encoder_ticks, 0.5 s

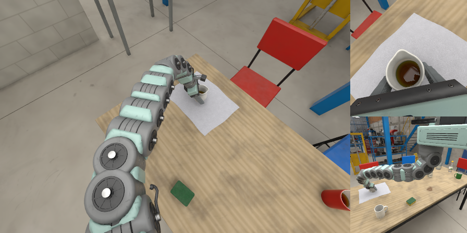R joints -54 28 18 -4 -29 -21 -93, 762 160 781, 28 -41 -87, -83 -55 0, 75. Torso joints 229. Base. Camera 272 32 1535, 36 22 -91, 53 -85 0
1438,2371,2248,1999,1715,1806,993,75,229,0,0,2048

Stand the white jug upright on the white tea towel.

1435,2372,2251,1998,1715,1808,994,110,229,0,0,2048
